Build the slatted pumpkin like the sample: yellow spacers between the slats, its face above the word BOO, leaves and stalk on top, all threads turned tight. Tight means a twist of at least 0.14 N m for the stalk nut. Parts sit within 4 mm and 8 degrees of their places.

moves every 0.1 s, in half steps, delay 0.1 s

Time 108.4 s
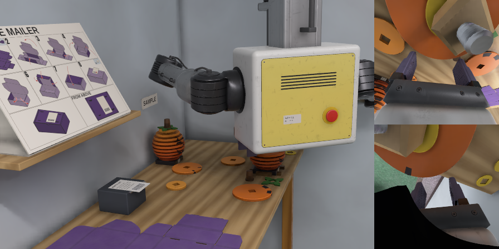C514 R594622653500600500481500598052e676574649 L552624641500600500524500403081e479542634

R523514584500570500500 L478492483500508500500
R525520598500584500500 L475502475500514500500
R522522606500590500500 L469512466500518500500
R514522607500590500500e479506511 L465516460500522500500
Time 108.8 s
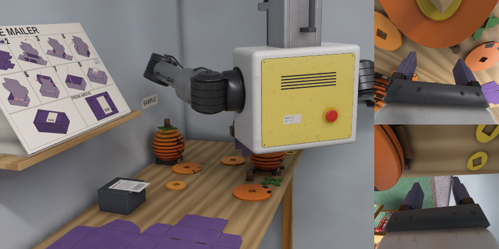C514 R599625671500600500533500595064e677575647 L547623637500600500516500401081e474540631

R504522608500590500500 L458518455500524500500
R496524607502590500500 L456520455500526500500
R488524608502590500500 L460520457500524500500
R481522605502588500500 L465518460500522500500e476502485
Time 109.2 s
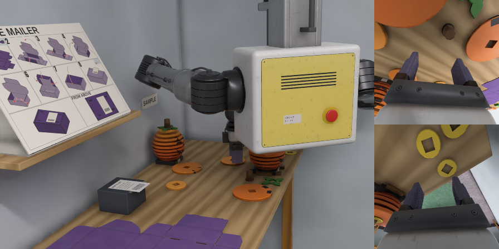C514 R600630693500600500583500556064e671577651 L538627628500600500499500400073e467542628

R478520598500582500500 L469514466500518500500
R479520585502572500500 L474512473500516500500
R485524558502550500500 L481508480498512500500
R492526531502526500500 L488506487
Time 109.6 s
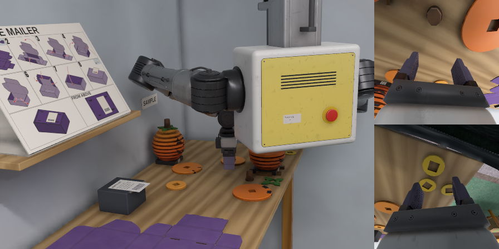C514 R596634712500600500600500504064e657580656 L532630621500600500486500401073e462542625

R498520512500510500500 L497502492500504500500
L499502496
L500500500
hold
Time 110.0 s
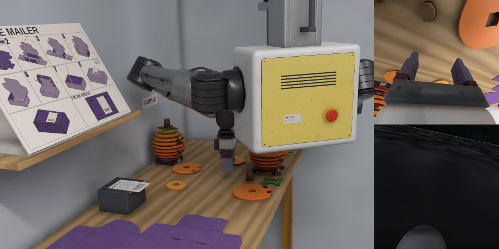C514 R596637715500600499600500496064e652582656 L531630620500600500483500401073e461543624

hold
hold
R498516500
R498530502
R498536500
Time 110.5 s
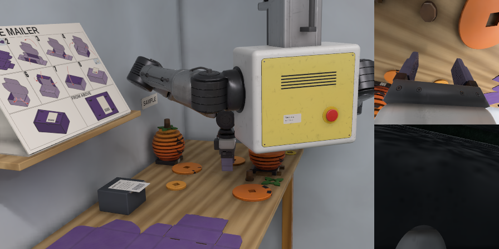C514 R595640715500600500600500496064e652582656 L532630620500600500484500401073e461543624

R498532500
R500520500
R500508500
hold
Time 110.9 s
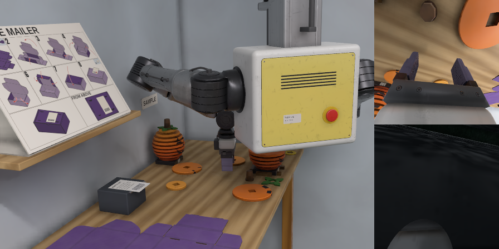C514 R595645715500600500600500496064e650585656 L531630620500600500484500401073e461543624

R500500500500500500483
hold
hold
hold
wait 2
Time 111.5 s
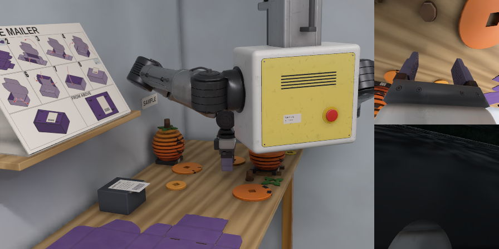C514 R595645715500600500600500496051e650585656 L531630620500600500484500401073e461543624

hold
hold
R500502500500500500496
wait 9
R499480496e509486505
R498460488
R495448462
R491454431
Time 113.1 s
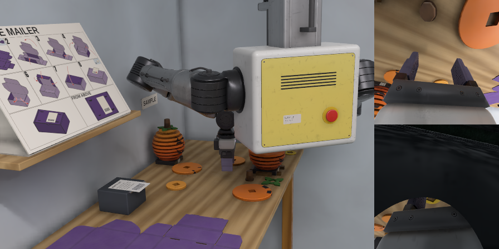C514 R595641714500600500600500496051e651583656 L531630620500600500484500401073e461543624

R487462401
R486468391
R488474411e535496487
R492482441
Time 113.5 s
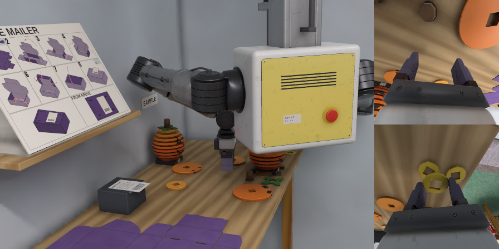C514 R593633696500600500600500496051e662582653 L531630620500600500484500401073e461543624

R494490471
R499498490500500500500
hold
hold
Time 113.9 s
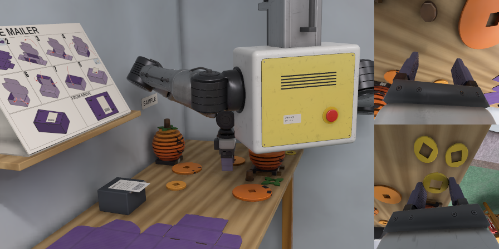C514 R592630688500600500600500496051e665581652 L531630620500600500484500401073e461543624

R500498500 L500496500
R498486500e498486500 L500486500e500486500
R498472500e498470500 L500472500e500470500
R500456502e498456500 L500458502e500458500
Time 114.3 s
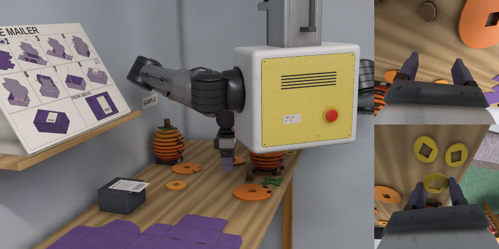C514 R592629688500600500600500497051e665581652 L531629620500600500484500401073e461541624

R500448502e500452502 L500448502e500450500
R500444500e500450502 L500444500e498446498
R500448500e500452502 L500448500e500450498
R500458500e500458500 L500458500e500458500
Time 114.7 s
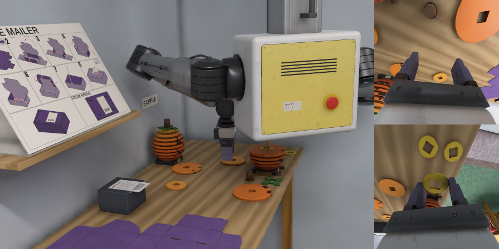C514 R591619688500600500600500497051e665571652 L532619620500600500484500401073e461531624

R500460500e500460500 L500460500e500460500
R500460500e500460500 L500460500e500460500
R500460500e500460500 L500460500e500460500
R500462500e500460500 L500462500e500462500
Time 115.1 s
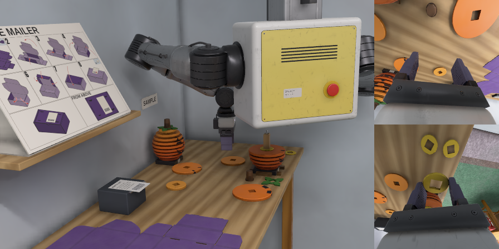C514 R591610688500600500600500497051e665562652 L531610620500600500484500401073e461523624

R500462500e500460500 L500462500e500462500
R500464500e500462500 L500464500e500462500
R500472500e498466498 L500472500e502468502
R500486500e498478498 L500486500
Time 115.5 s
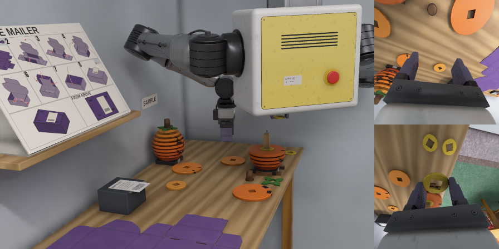C514 R591602688500600500600500497051e665554652 L531602620500600500484500401073e461514624

hold
hold
hold
hold
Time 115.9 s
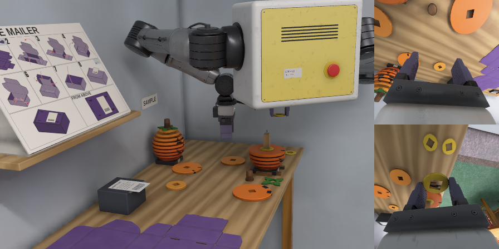C514 R591600688500600500600500497051e665551652 L531600620500600500484500401073e461512624

hold
B496503509
B490507524
B485511535
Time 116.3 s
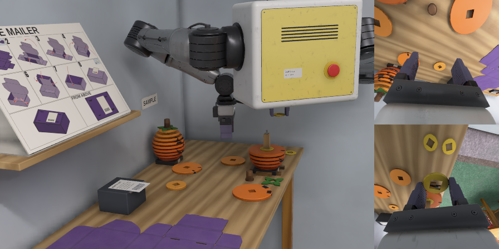C514 R591600689500600500600500497051e664551652 L531600619500600500484500401073e460512623

B486510533
R500500498 B491506518
hold
hold
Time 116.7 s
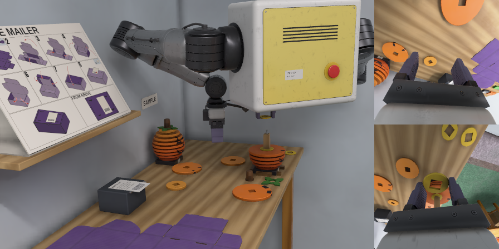C514 R575601682500600500600500506051e652551653 L522600608500600500493500400073e452512607

hold
hold
hold
hold
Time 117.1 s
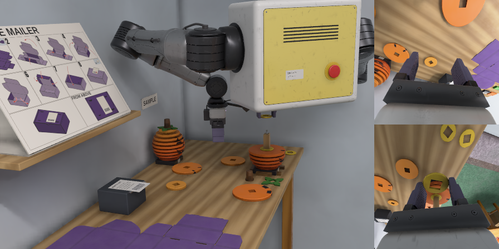C514 R577600683500600500600500505051e653551653 L523600610500600500492500400073e452512608

hold
hold
hold
hold
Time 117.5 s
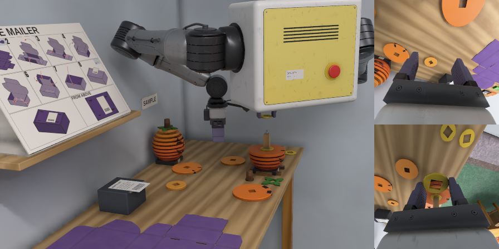C514 R577600683500600500600500505051e653551653 L523600610500600500492500400073e452512608

R495496480500488500500 L498504498500500500497
R488492455500474500500 L498508496500502500500
R478488422500454500500 L495512493500504500500
R470484397500438500500 L493516491500504500500
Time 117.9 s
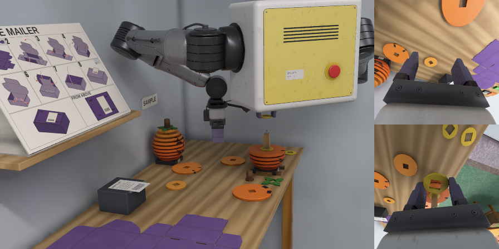C514 R576599679500600500599500514051e654551653 L523601609500600500492500400073e452513608

R464482382500428500500 L490520487500506500500e487528490
R464482376498424500500 L490524485500508500500e480544482
R463488372498420498500 L488530483500508500500e479548481
R463500372500420498500 L486534482500508500500e479546479
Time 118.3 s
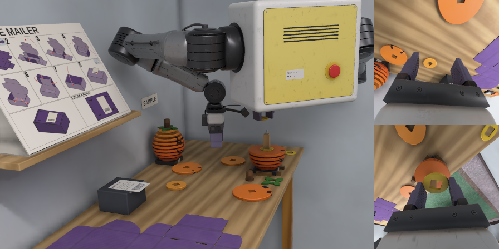C514 R569596656499600501581500558051e651552654 L521605607500600500487500401070e450518606

R463518374500420500500 L484534482500510500500e479548475
R464536378498418500500 L486532482500510500500e483540478
R467554383498420500500 L488530483500508500500e488534481
R467564389500422500500 L490526485500508500500e490530483
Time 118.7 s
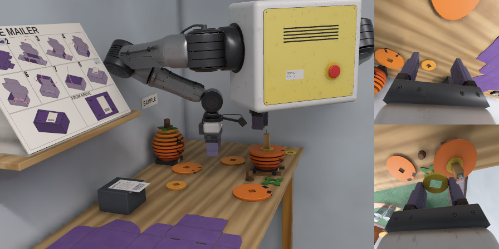C514 R562599630500600500536500593051e640556655 L518612603500600500481500402070e446527601

R468568391500424500500 L491520489500506500500e485528480
R470568393500426500500 L493516491500504500500e485526480
R471566399500428500500 L493512493500504500500
R474562409500434500500 L498508496
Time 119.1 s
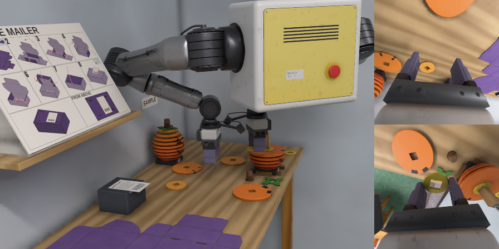C514 R555613608500600500482500598051e624565652 L516616601500600499477500403070e443533597

R482550436500454500500 L500504498
R491538463498474500500
R496520486
R499506496500496500500
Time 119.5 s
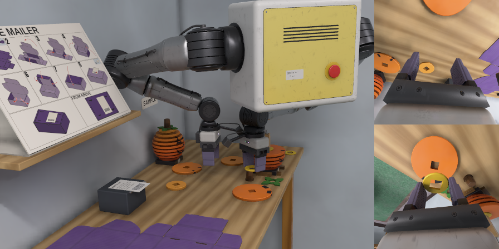C514 R551624593500600500449500586051e613571647 L516617600500600499475500403070e443535596

hold
hold
hold
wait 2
R498518500
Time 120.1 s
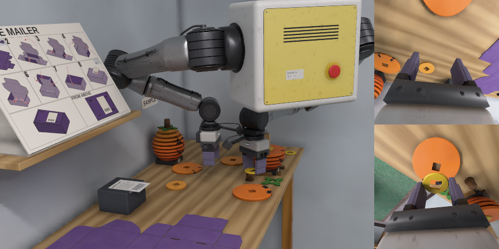C514 R551625593500600500447500585051e612572647 L516617600500600500475500403070e443534596

R498538500500502500500e501510494
R498562500
R498574500500502500500
R498568500
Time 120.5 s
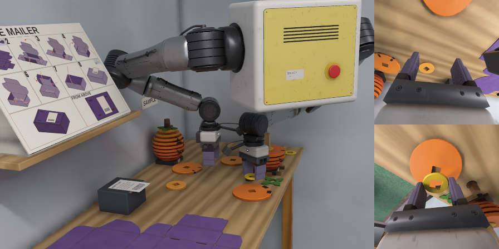C514 R551632593500600500448500585051e613574645 L516617600500600500475500403070e443535596

R500548498500500500510
R500524500500500500509
hold
hold
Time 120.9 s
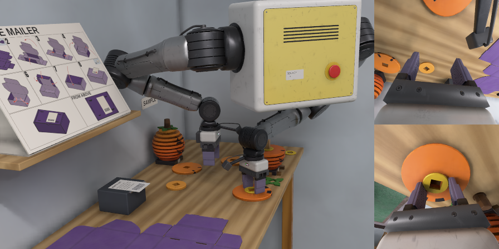C514 R551642593500600500448500586051e613578642 L516617600500600500475500403070e443534596

hold
hold
hold
hold
R504478499500506500500 L508512499
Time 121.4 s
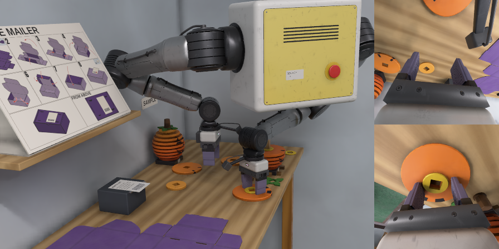C514 R551642593500600500448500586060e613578642 L516617600500600500475500403070e443535596

R512458496500518500511 L518526496
R533450490500542500500 L535544491
R552458483500566500500 L547558488
R566482477500580500500e575534472 L553566485
